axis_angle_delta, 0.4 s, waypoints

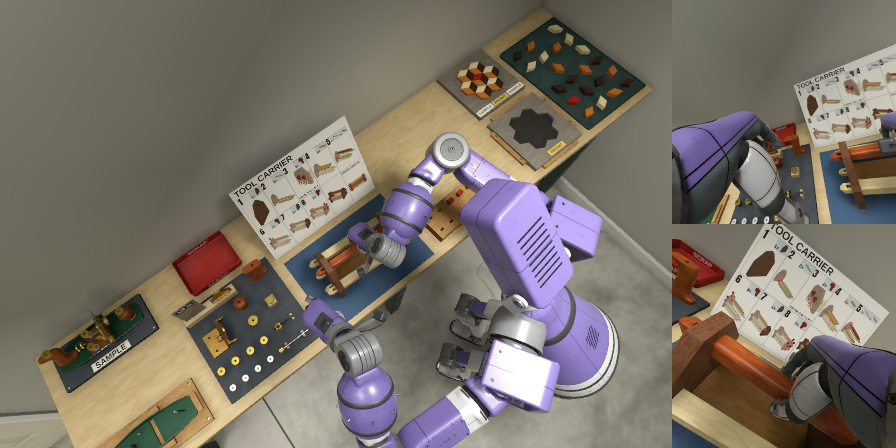R 515 -16 135, -1 0 -100, 86 -52 -1, 18, tips 17 32 125, 23 65 124, 3 65 122, -10 40 66. L 501 220 323, 11 -18 -98, -97 18 -14, 60, tips 15 4 124, 15 -98 125, 6 -43 74, -10 -40 66. Base. Camera 337 340 1349, 21 -30 -93, -91 -40 -8

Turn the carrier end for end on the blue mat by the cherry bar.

right position: 0.1 0.0 2.8; rotation: 0.02 -0.92 -0.40 0.3; gripper: 0.2; thumb: 0.5 3.5 -1.6; index: -0.2 -1.6 -0.6; middle: 0.1 -1.5 -0.7; ring: 0.0 0.0 -0.1
left position: -0.1 0.0 0.0; thumb: 0.0 0.0 0.0; middle: 0.0 0.0 0.0; ring: 0.0 0.0 0.0
base: 0.0 0.0 0.0
